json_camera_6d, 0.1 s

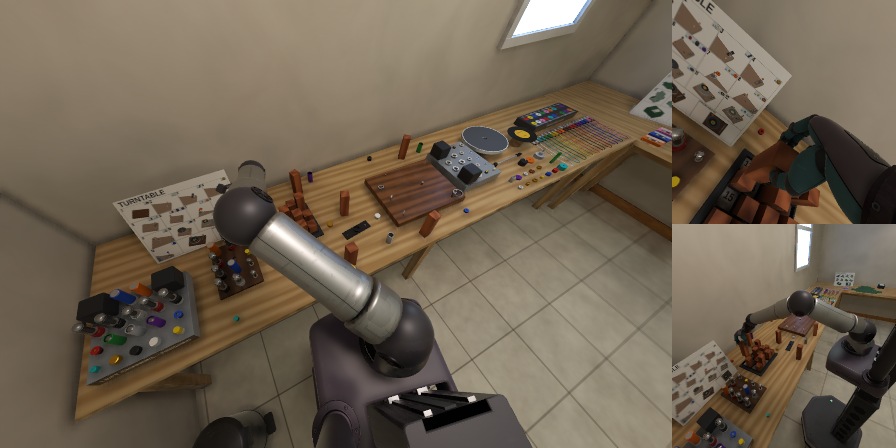R -331 -110 900, -1 57 82, -53 -70 48, 35, tips 15 20 124, 24 70 125, 6 70 125, -10 42 56, -22 42 51. Base. Camera 924, 0 -58 -82
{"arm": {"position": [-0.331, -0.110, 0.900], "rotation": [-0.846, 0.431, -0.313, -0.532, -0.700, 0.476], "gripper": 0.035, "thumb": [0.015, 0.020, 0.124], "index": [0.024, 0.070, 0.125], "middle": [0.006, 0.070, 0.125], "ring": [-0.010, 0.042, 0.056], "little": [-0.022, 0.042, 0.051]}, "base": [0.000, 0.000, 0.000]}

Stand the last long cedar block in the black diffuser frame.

{"arm": {"position": [-0.342, -0.121, 0.939], "rotation": [-0.877, 0.387, -0.284, -0.480, -0.731, 0.486], "gripper": 0.020, "thumb": [0.017, 0.039, 0.119], "index": [0.023, 0.061, 0.123], "middle": [0.006, 0.061, 0.122], "ring": [-0.010, 0.043, 0.056], "little": [-0.022, 0.042, 0.051]}, "base": [0.000, 0.000, 0.000]}
